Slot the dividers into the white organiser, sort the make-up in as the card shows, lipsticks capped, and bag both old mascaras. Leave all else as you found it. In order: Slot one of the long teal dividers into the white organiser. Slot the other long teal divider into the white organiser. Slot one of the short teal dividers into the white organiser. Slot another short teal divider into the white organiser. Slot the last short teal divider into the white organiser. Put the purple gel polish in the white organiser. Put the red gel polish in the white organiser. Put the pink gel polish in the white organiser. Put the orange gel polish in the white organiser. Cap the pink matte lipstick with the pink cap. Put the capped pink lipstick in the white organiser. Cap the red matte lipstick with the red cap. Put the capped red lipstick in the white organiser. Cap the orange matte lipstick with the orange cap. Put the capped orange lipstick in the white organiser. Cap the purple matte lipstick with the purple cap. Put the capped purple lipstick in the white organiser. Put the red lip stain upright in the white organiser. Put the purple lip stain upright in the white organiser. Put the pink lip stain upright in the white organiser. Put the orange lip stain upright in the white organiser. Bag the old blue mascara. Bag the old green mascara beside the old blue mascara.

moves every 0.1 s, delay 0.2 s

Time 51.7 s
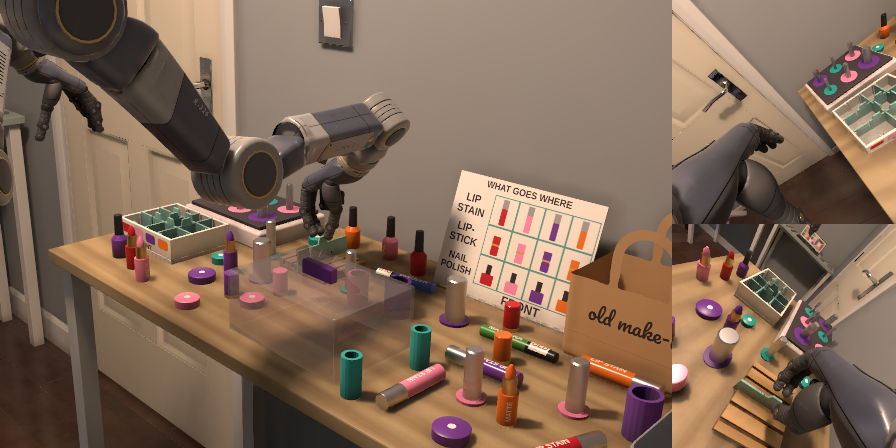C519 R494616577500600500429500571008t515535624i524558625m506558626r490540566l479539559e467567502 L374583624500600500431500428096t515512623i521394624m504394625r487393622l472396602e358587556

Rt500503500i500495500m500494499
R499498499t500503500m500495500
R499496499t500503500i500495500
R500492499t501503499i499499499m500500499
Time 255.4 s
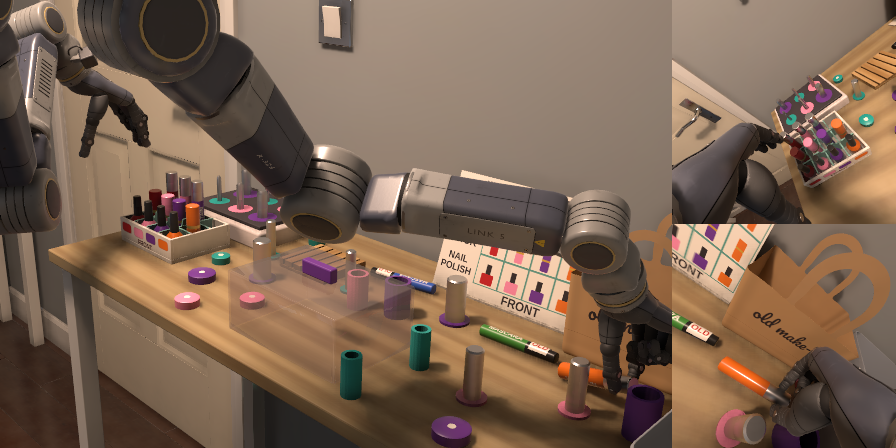C519 R587617468498600497580503560009t515530625i515565626m506543573r490540565l478539559e498564476 L403583596500600500430500428096t515512623i521394624m504394625r487393622l472396602e386587529

R498468501508500505500e515483503
R498474501507500503500
R499482500505500502500
R499491500
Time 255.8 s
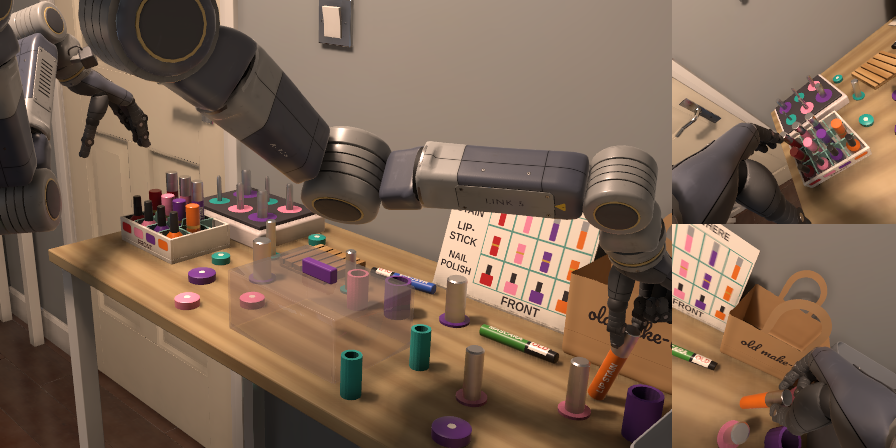C519 R586601469491599512580500560008t515531625i515565626m506543572r490540564l479539558e503558477 L403583596500600500430500428096t515512623i521394624m504394625r487393622l472396602e386587529

R499497500
hold
hold
R497488501t500506498i501494498m500500499r500500499
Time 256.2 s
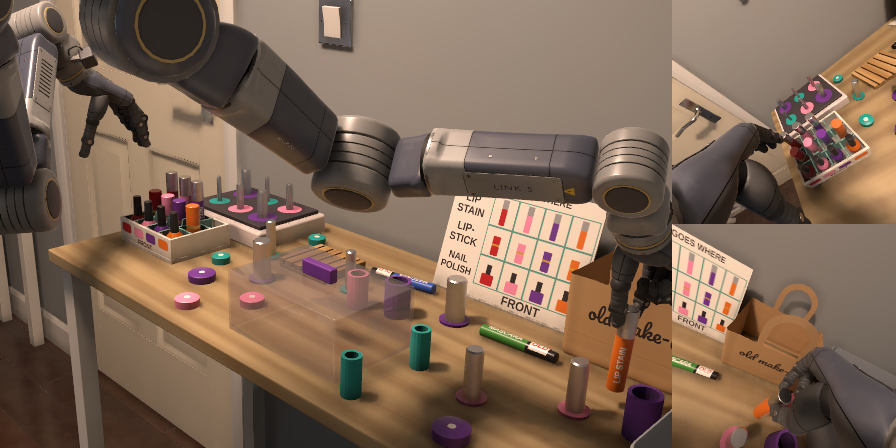C519 R586599469490599513580500560008t515531625i515565626m506543572r490540564l479539558e504557477 L403583596500600500430500428096t515512623i521394624m504394625r487393622l472396602e386587529

R494477504t500509497i501491497m500500497r500500497l500500498
R485469513500499500500
R475466522500497500500t501509498i501491498m500500497r500500497l501500497
R467469530500496500500i501492498m500500497r500500497e479498524
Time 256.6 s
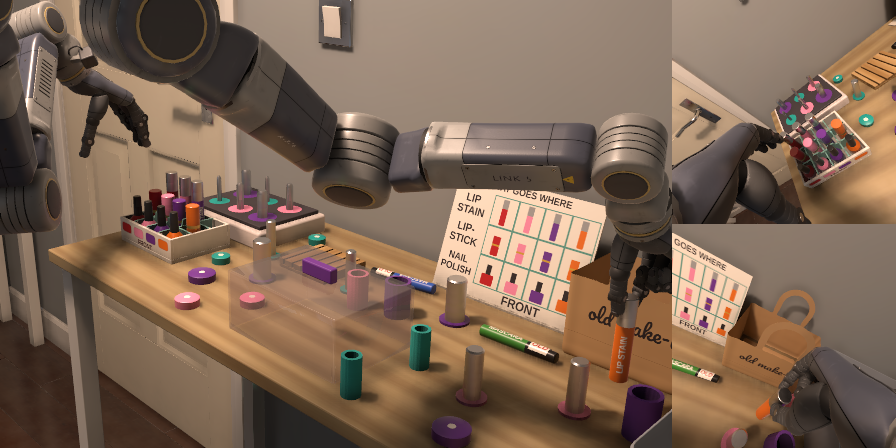C519 R584593471490599513580500561007t515532624i515564625m506543571r490540563l479539557e503556480 L403583596500600500430500428096t515512623i521394624m504394625r487393622l472396602e386587529

R462476534500496501500m500500497l501501498e473500525
R460482535501496501500m500500497r500500497l500500498e469504522
R459486535501496500500e466506519
R459490536500496500500m500500497r500501498l500501498e464507516
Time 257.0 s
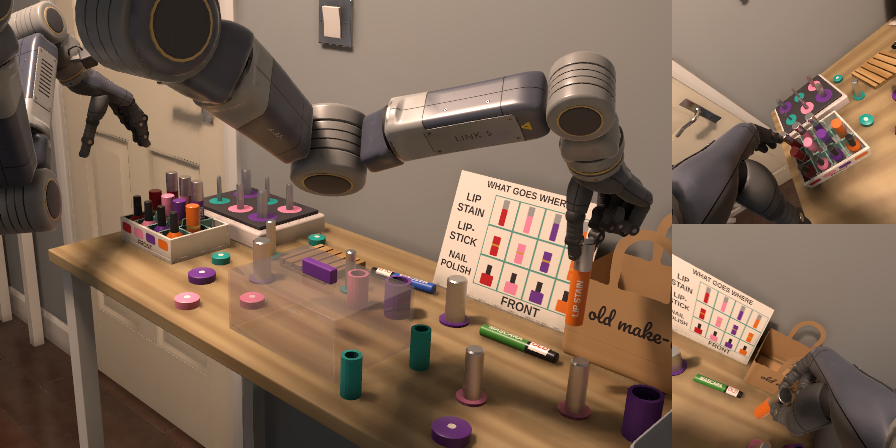C519 R570580484489599513576500565007t515532624i515564625m506543567r490540560l479540554e491556490 L403583596500600500430500428096t515512623i521394624m504394625r487393622l472396602e386587529

R459491537500496501500e463506514
R459493537500496501500e462506511
R459495537500495501500m500501499r499501499l500501499e462506508
R459496537500495500500e461506505
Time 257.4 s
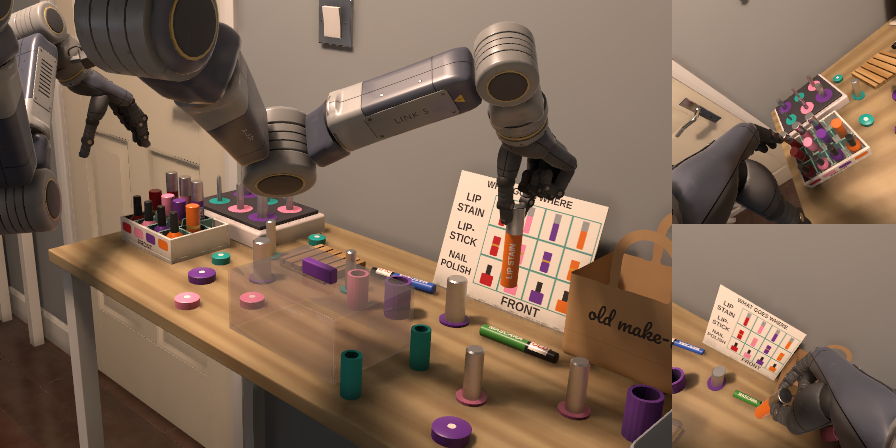C519 R552576500489599512572499569007t515532624i515564625m507544564r491541557l479541552e474560496 L402583596500600500430500428096t515512623i521394624m504394625r487393622l472396602e386587529

R459496536501496500500e461506502
R459497536501496501500m500501499r500501499l500501499e463505499
R459499536500496501500e464504497
R459499537500496500500e465504496
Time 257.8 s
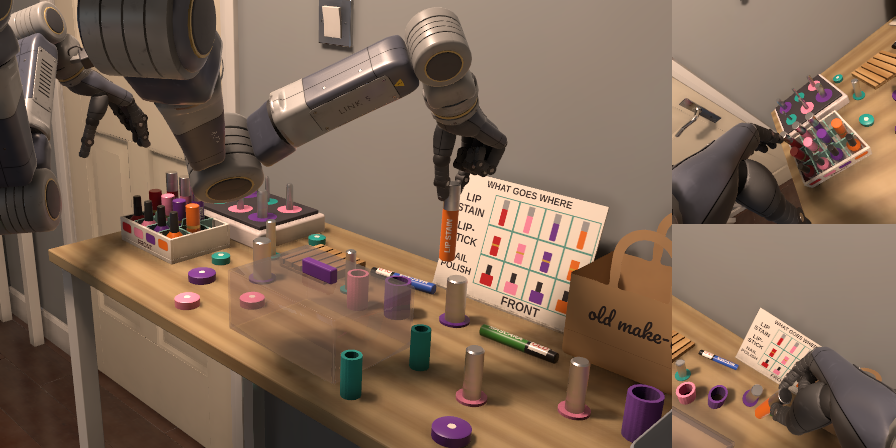C519 R533574517488599512568499574007t515532624i515564625m507544563r490542557l479541551e457562497 L402583596500600500430500428096t515512623i521394624m504394625r487393622l472396602e386587529

R459499537500496500500e468503494
R460499536500495500500e471502493
R460500536501495500500e473500493
R459500536501496501500
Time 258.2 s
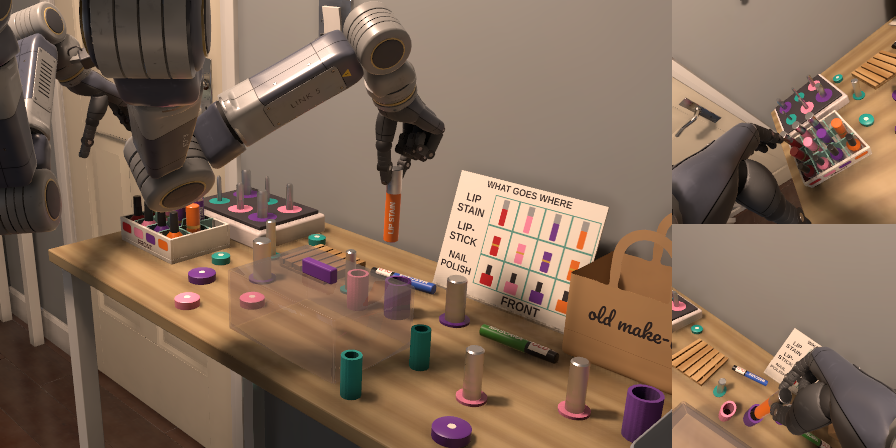C519 R513574536487599510562500579007t515532624i515564625m507545562r490542556l478542551e442564494 L402583596500600500430500428096t515512623i521394624m504394625r487393622l472396602e386587529

R459499537500496500500
R459499537500496500500
R459500536501496500500e482495496
R460501536501496500500e483493498
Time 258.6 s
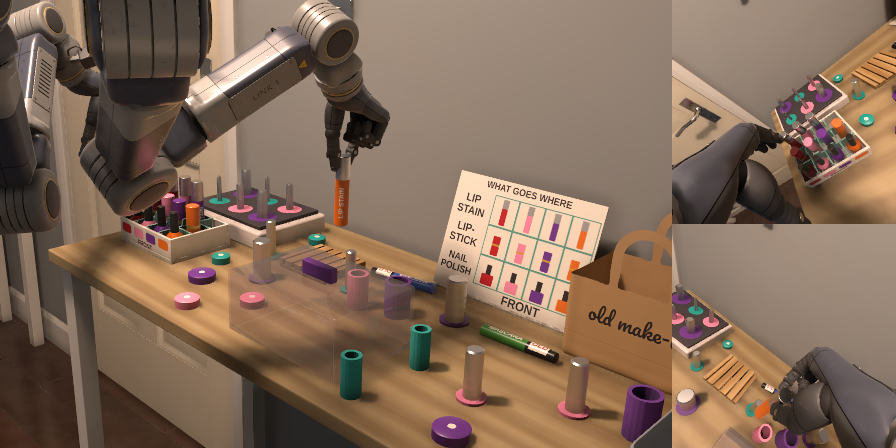C519 R495574552486599510557500582007t515532624i515564625m507545562r490542556l478542551e432564491 L402583596500600500430500428096t515512623i521394624m504394625r487393622l472396602e386587529

R460501536501496500500e486493500
R459502536500496500500e489493501
R459502536500496500500e491491502
R459503536501496500500e492490504
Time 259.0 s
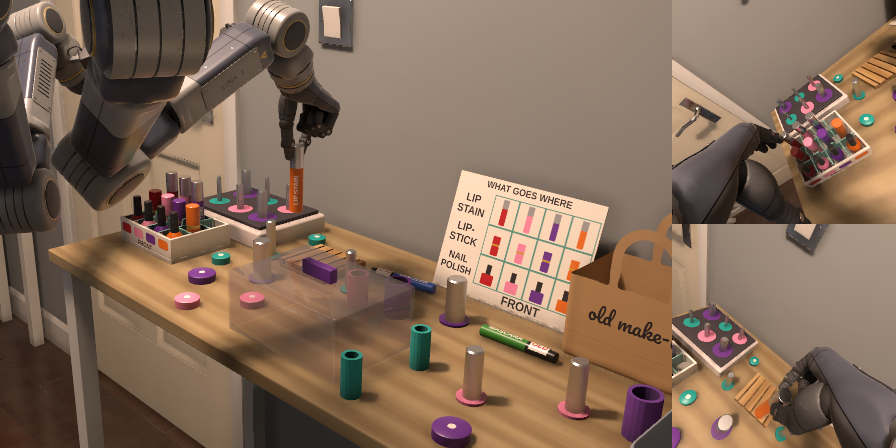C519 R479575567486599509552499585007t515532624i515564625m507545562r490542556l478542551e426561490 L402583596500600500430500428096t515512623i521394624m504394625r487393622l472396602e386587529

R460504535501496500500e494489506
R460506535501496500500e496488508
R460507536501496500500
R462511534501496500500
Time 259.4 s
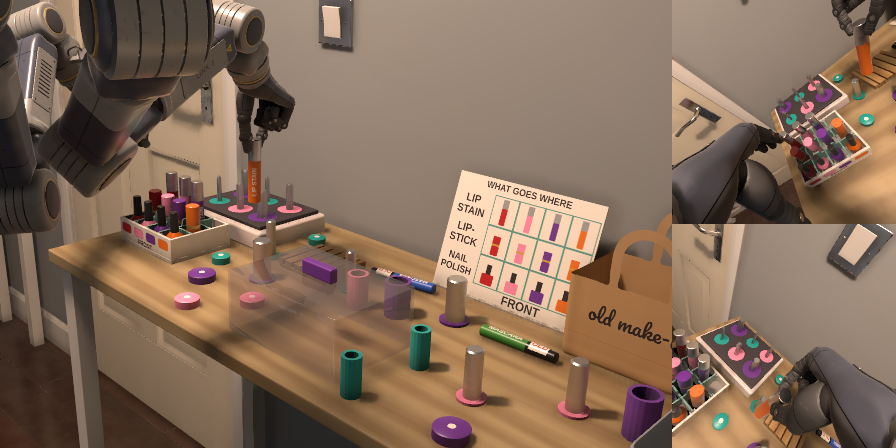C519 R458578585485599508546499589007t515532624i515564625m507545562r490542556l478542551e423556493 L402583596500600500430500428096t515512623i521394624m504394625r487393622l472396602e386587529

R466515530501496500500
R476517521
R487516511
R495510503
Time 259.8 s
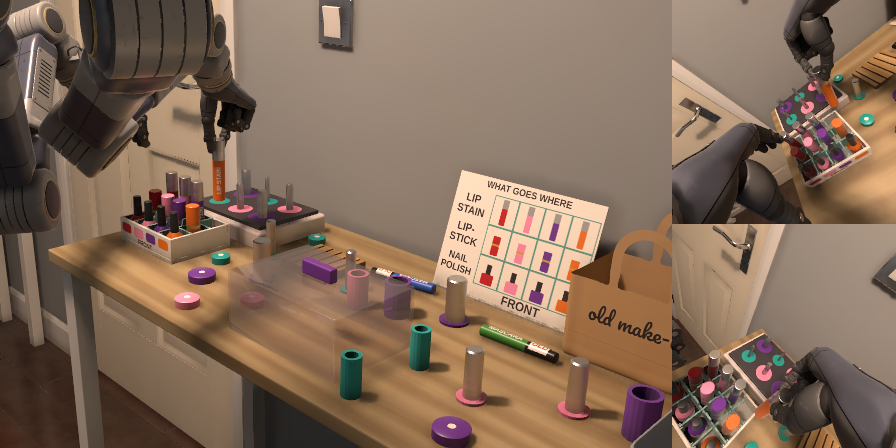C519 R444583598485599507541499591007t515532624i515564625m507545562r490542556l478542551e424552496 L402583596500600500430500428096t515512623i521394624m504394625r487393622l472396602e386587529

hold
R501499498500499500500
hold
R500499499
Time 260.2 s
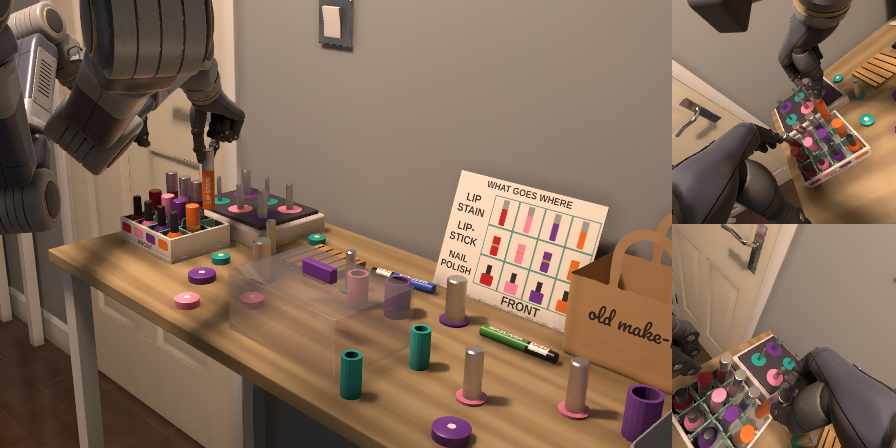C519 R442587600485599508541499591007t515532624i515564625m507545562r490542556l478542551e424552496 L402583596500600500430500428096t515512623i521394624m504394625r487393622l472396602e386587529

hold
R501500498
R503509497
R503519496
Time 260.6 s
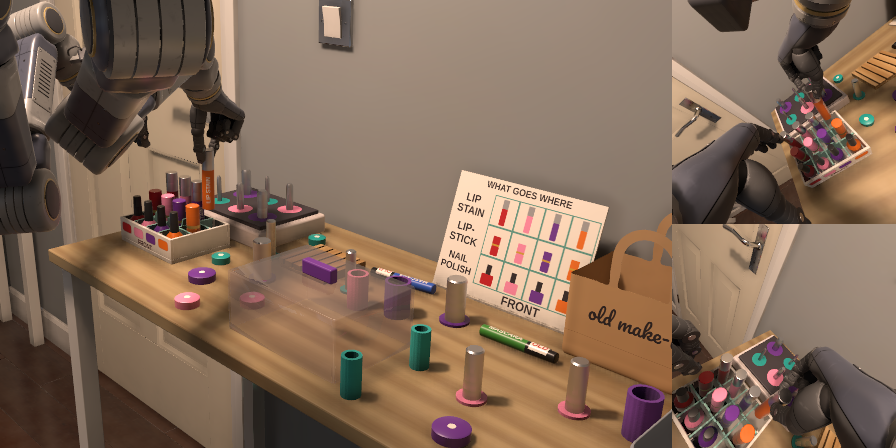C519 R442587600485599508541499591007t515532624i515564625m507545562r490542556l478542551e424552496 L402583596500600500430500428096t515512623i521394624m504394625r487393622l472396602e386587529

R502528496
R501531498e504508496
R501527499e503505498
R500519499t501507498i501494498r500501500
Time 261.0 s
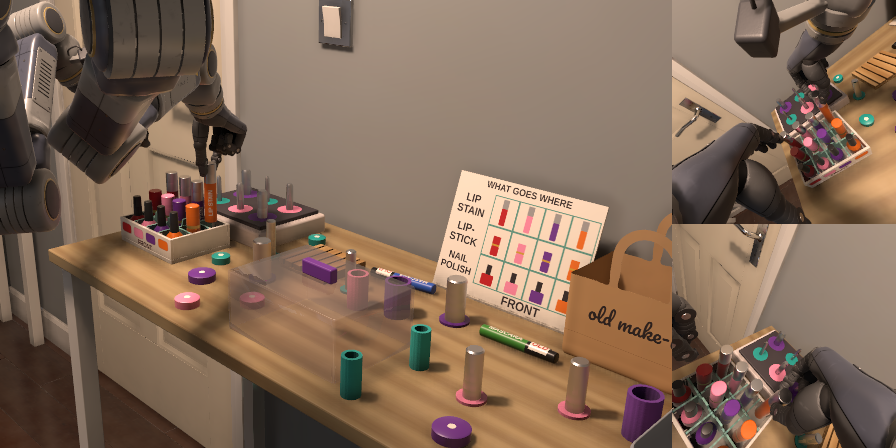C519 R443597599485599507541499591007t515532624i515564625m507545562r490542556l478542551e426556495 L402583596500600500430500428096t515512623i521394624m504394625r487393622l472396602e386587529

R500510498t500502500i500498500r500501500
Rt500499500i500501500r500499500
Rt500497500i500502500r500499500
Rt500496500i500503500
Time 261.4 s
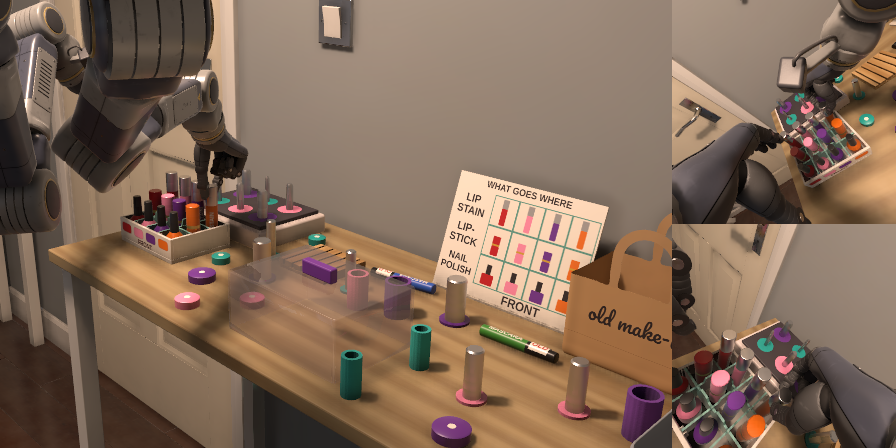C519 R443604600485599508541499591008t515532625i515565626m507545562r490543556l478542551e427557494 L402583596500600500430500428096t515512623i521394624m504394625r487393622l472396602e386587529

Rt500496500i500504500
Rt500496500i500502500m500499502r500500502l500499501
Rm500499507r500499504l500499503
Rm500499508r500497504l501498506
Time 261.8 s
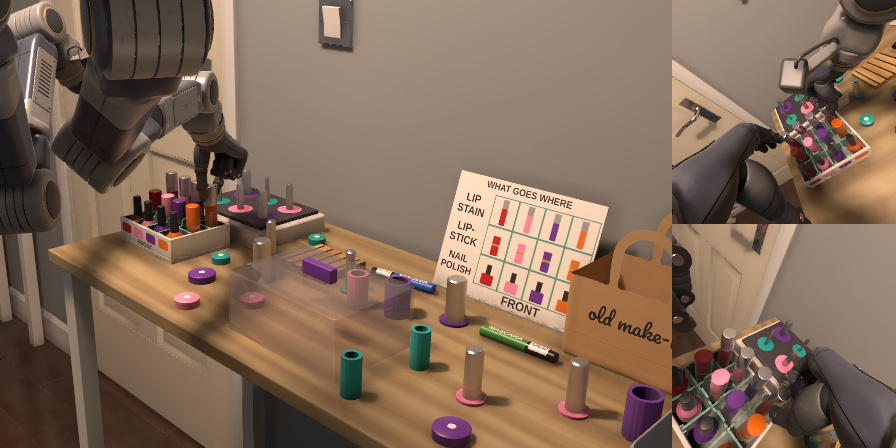C519 R443604599485599508541499591014t515527625i515568625m507545562r490542556l478542550e427557494 L402583596500600500430500428096t515512623i521394624m504394625r487393622l472396602e386587529

R500499498m500499507r500499506l500499504
R500499497m500499504
Rm500499503l500500502
Rm500500502r500500502
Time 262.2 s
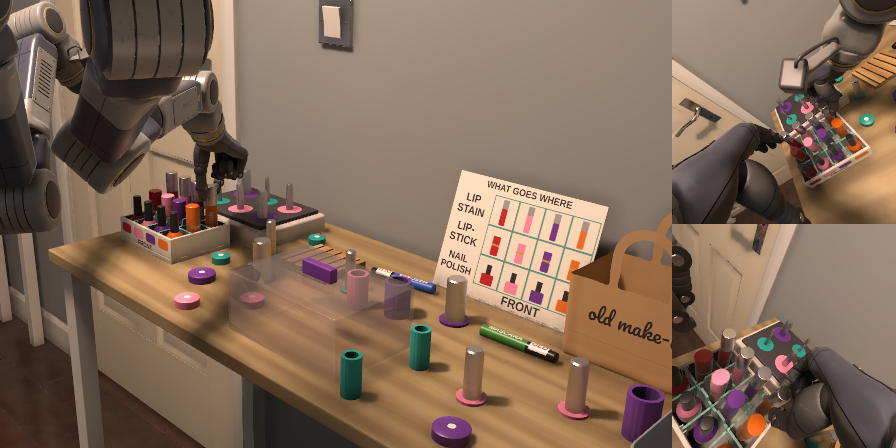C519 R443604599485599508541499591015t515526624i515568625m507543571r490540562l478540556e427558494 L402583596500600500430500428096t515512623i521394624m504394625r487393622l472396602e386587529

Rr500500502
Rm499501502r500500502l500500502
R500493499
R500483499
R507473495500501500500l501499501
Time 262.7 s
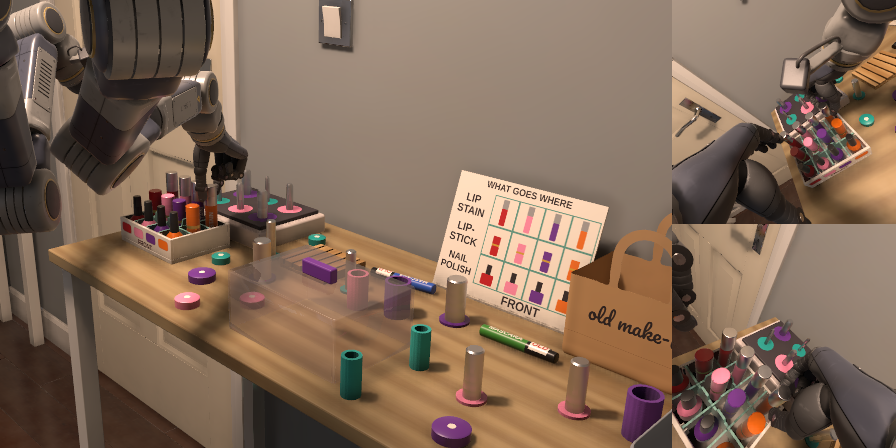C519 R443604599485599507541499591015t515526624i515568625m506543574r490540565l478540558e426557494 L402583596500600500430500428096t515512623i521394624m504394625r487393622l472396602e386587529

R520467489500502499500
R532469483499502498500t500501500i500499500
R542479478498503498500
R548489475498503498500e507503500
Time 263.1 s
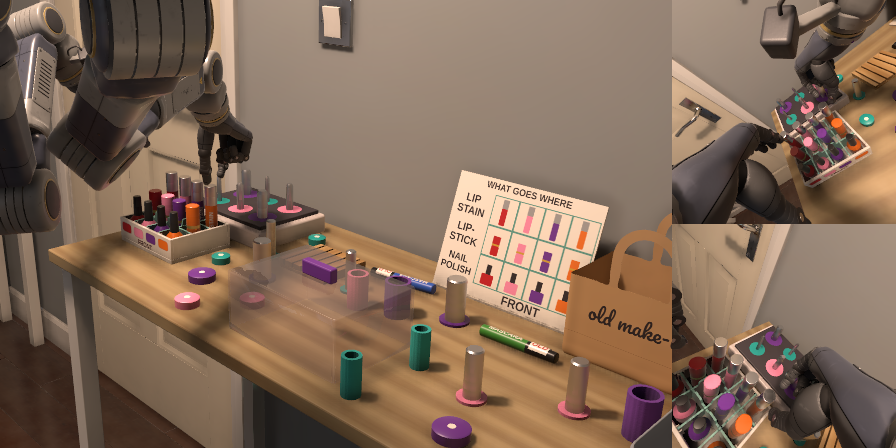C519 R449592596486599508543499590015t515526624i515569625m506543574r490540566l479539559e426557494 L402583596500600500430500428096t515512623i521394624m504394625r487393622l472396602e386587529

R549494475498503498500e508504500
R548497475498504497500e511506501
R549499475498504497500e514506501
R549499475499504498500e515505502
